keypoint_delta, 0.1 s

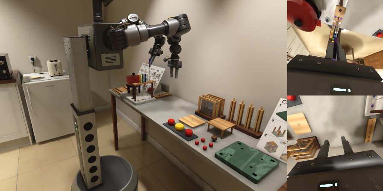R 238 315 1346, 1 100 0, -57 1 82, 40. L 57 235 1515, -40 87 -28, 55 -1 -83, 12. Base. Camera 587, 0 33 94, 100 0 0

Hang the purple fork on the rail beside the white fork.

R500500500 L500503500494500510507500490 B500500500
